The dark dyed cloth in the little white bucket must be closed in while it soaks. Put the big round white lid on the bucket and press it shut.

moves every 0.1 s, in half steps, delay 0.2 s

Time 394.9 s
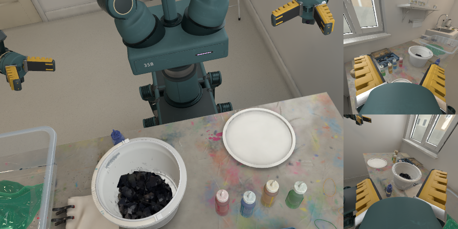C553 R389637393589515458466463414087e380572465 L560628406447512416417512554087e556563499

hold
L498514500502500498500
L498538500508500496500
L496564500514500494500
L496586502518500494500
L494600502520498492500
L494606502522498490500
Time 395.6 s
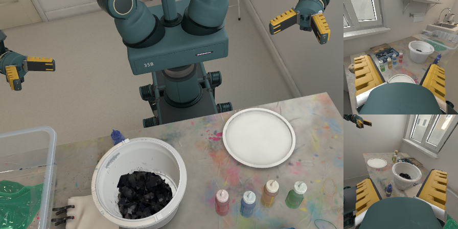C553 R389637393589515458466463414087e380572465 L559640406447521418417510555087e560565494

L494606502522500490500
L494606502522500490500
L494606502524498490500
L492606502524498490500
L494604502522500490500
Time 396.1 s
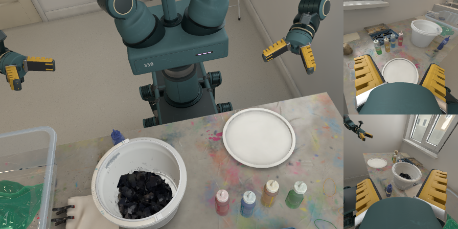C553 R389637393589515458466463414087e380572465 L557665406450539422417506556087e568571484

L494606502522500490500
L496600502522498490500
L494596502520498490500
L494580502518498492500
L496560502514500494500
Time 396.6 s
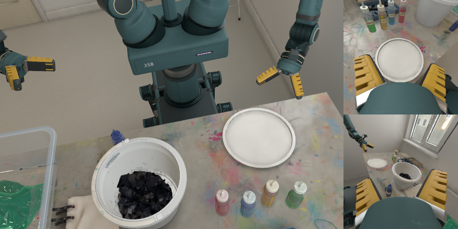C553 R389637393589515458466463414087e380572465 L556693407455557432417502556087e577584469

L498534502508500496500
L500514502
hold
hold
L498500496500500500460
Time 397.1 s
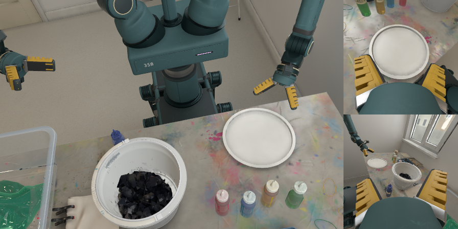C553 R389637393589515458466463414087e380572465 L555704407457564437417500556087e580592462

L488510482500498500460
L474524466500498500460
L460540448500498500500
L450548436500496500500
L456548442500496498460
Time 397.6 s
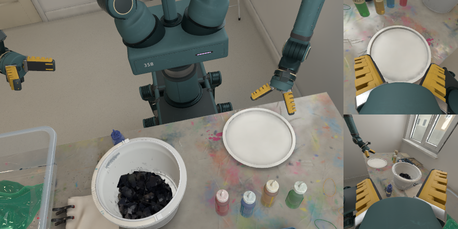C553 R389637393589515458466463414087e380572465 L550709400457564436417500555074e580597455

L466542454500496498480
L478538470
L486532482
L492532488
L494528496
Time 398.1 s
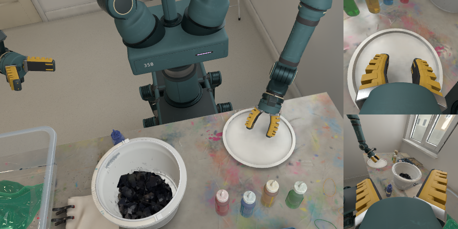C553 R389637393589515458466463414087e380572465 L543719390459565435415500553047e577606443

L494518520
L492506546
L490506570e512500512
L490506578e518502516
L492506568e514504512
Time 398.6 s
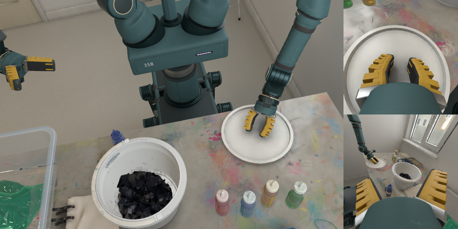C553 R389637393589515458466463414087e380572465 L540723395459564435415501553032e577610440

L494504556500500500514
L498496538498506496500
L504486526496512490500
L510472522490518484500
L514464524488520480500
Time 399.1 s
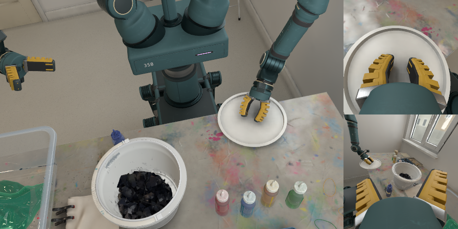C553 R389638393589515458466463414087e380572465 L539722409459564435417503555032e580610444

L518466526486524476500
L518476526486524476500
L518484528486524478500
L518490528486524478500
L520494530486524476500
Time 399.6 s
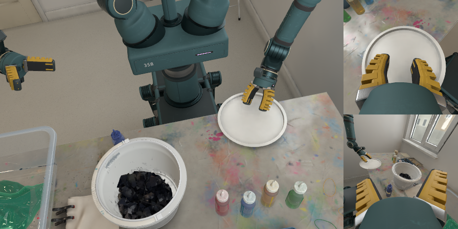C553 R389637393589515458466463414087e380572465 L543715415459565436432525568047e578601449

L520498530486524476500
L520498530486524478500
L520498530486524478500
L520498530486524476500
L518498530486524476500
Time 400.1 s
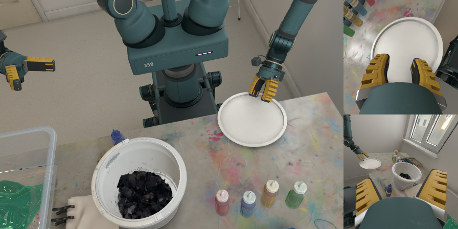C553 R389637393589515458466463414087e380572465 L549713424459565436458549577047e579598453

L518498530486524478500
L520500530486522478500
L520500528486522478500
L520498530486524476500
L518500528486524476500
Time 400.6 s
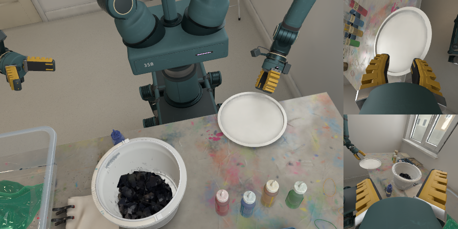C553 R389637393589515458466463414087e380572465 L553713432460566437487564575047e581597456

L516502526486524478500
L516504524486524478500
L516504522486524478500
L514506522486522478500
L512506520488520480500
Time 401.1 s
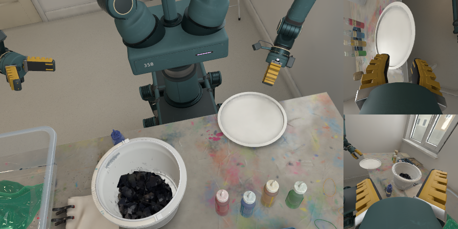C553 R389637393589515458466463414087e380572465 L558713439460566437518573566047e583597459

L508506514490516484500
L506504508494512488500
L504502504498506494500
hold
hold
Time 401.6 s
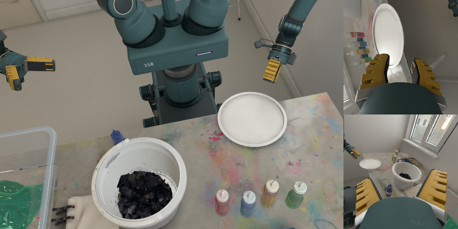C553 R389637393589515458466463414087e380572465 L560715442461567437535574557047e585599459

hold
L492512490
L486524478
L480534468
L478536464
L482532470
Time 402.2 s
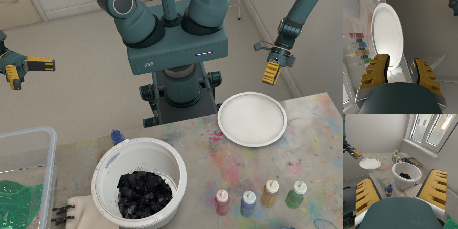C553 R389637393589515458466463414087e380572465 L558718439460567437535574557047e585603455

L486526476
L488522480
L488518482
L492510490
hold
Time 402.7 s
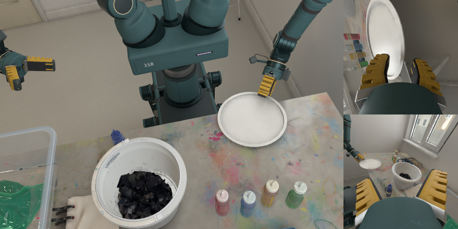C553 R389637393589515458466463414087e380572465 L554725432460567437535574557047e584611448

hold
L500500500498500500460
L500500500500500500460
L500500500500500500460
L500500500
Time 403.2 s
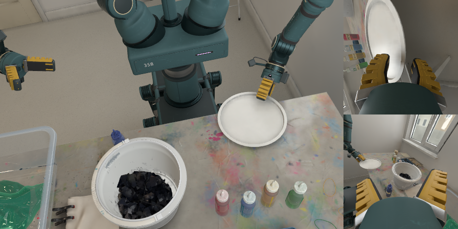C553 R389637393589515458466463414087e380572465 L553726431461567437535574557047e584611448

hold
hold
hold
hold
L500500500500500500460
L500500500500500500474
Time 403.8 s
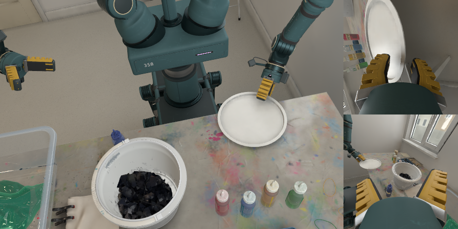C553 R389637393589515458466463414087e380572465 L553726431461567437535574557027e584611448

hold
hold
hold
hold
L500476496
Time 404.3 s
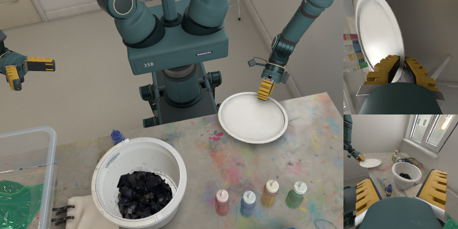C553 R389637393589515458466463414087e380572465 L553726431461567437535574557003e584611448

L498450488500502500500
L490426476500504498500
L480418466500506498500
L466414454502510498500
L456420448502512498500
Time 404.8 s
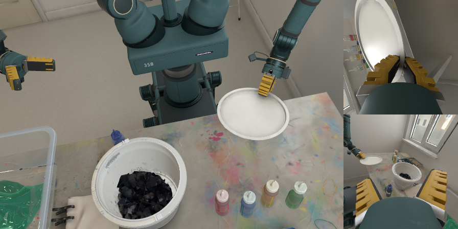C553 R389637393589515458466463414087e380572465 L552715428460567438537574556003e580601451

L452420442500514498500
L452422442500516498500
L452420440502516498500
L450420440502514498500
L452424444500514498500
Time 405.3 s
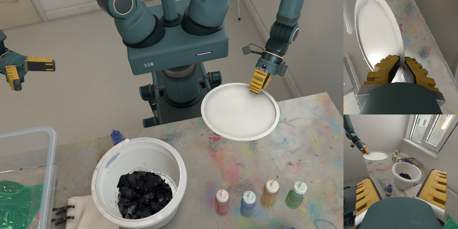C553 R389637393589515458466463414087e380572465 L541694413454569444546572552003e566579460

L458430448500512498500
L468444458500510500500
L476460470500508500500
L486478484
hold
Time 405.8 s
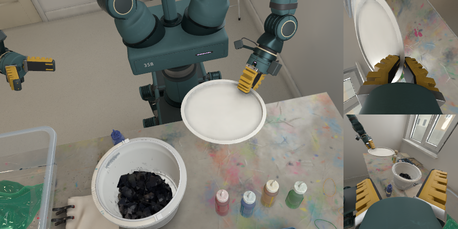C553 R389637393589515458466463414087e380572465 L529675400450571451553570547003e555569468

hold
hold
L482500486502502500500
L462502470
L442502454502504498500
L432502446500506498500
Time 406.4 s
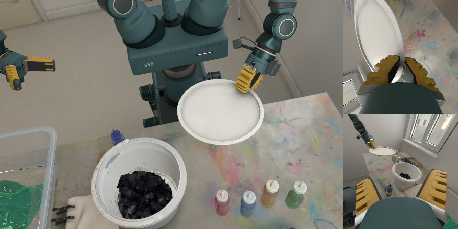C553 R389637393589515458466463414087e380572465 L528674398449571452553570547003e554569468

L422500440500506498500
L420502438502506498500
L420502438502506496500
L420502438500506496500
L420500438500506498500
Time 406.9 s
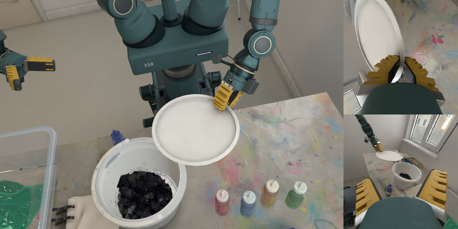C553 R389637393589515458466463414087e380572465 L507675382448574456557568546003e544573452

L420500438502506498500
L424500440502506498500
L428500444500506498500
L448500458500504498500
L464500470
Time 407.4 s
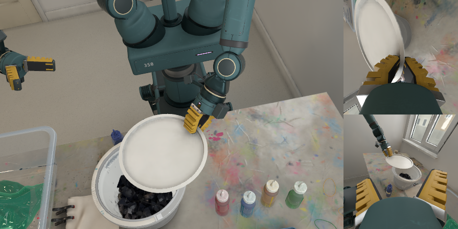C553 R389638393589515458465463414087e380572465 L487676365448576461562565544003e527578440

L480500484
hold
hold
hold
L498502496504502496500
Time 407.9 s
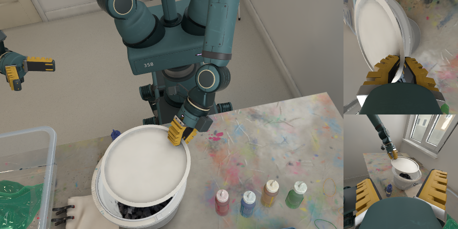C553 R389637393589515458466463414087e380572465 L480676360448576461563565543003e522580437

L494504494508502492500
L490506494510500488500
L490506494510500486500
L490508492510500488500
L492510494508498490500
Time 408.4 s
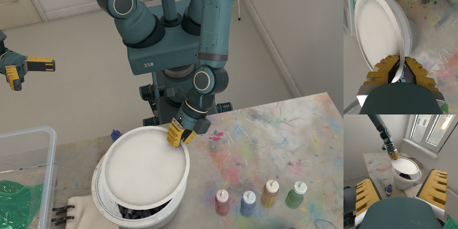C553 R389637393589515458466463414087e380572465 L479677359453581466567558546003e512581437

L494514496506498492500
L498514498502500496500
L500510500
hold
hold
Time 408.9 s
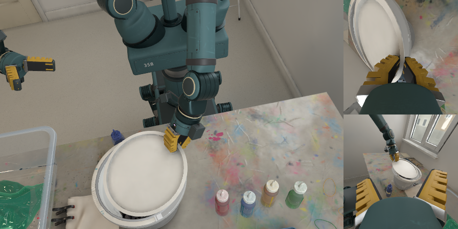C553 R389637393589515458466463414087e380572465 L477680358459586471571550549003e506583436

hold
L500500500500500500524
hold
hold
hold
hold
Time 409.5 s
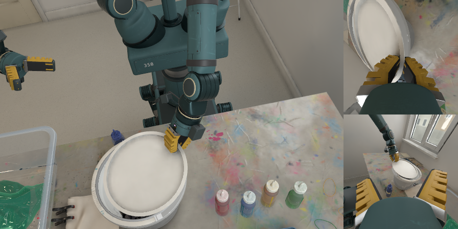C553 R389637393589515458466463414087e380572465 L477680358459586471571551549015e506583436

hold
L504492502502496502500
L512476508506490506500
L518462512510484510500
L518456514514478514500
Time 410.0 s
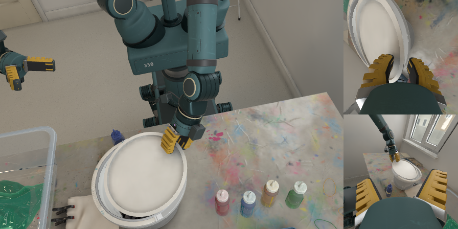C553 R389638393589515458466463414087e380572465 L478679358458586471569551551032e507582437

L512464510516474518500
L504478502516472518500e504492508
L498490496516474518500e498500500
L494494496516474518500
L494496496516472518500
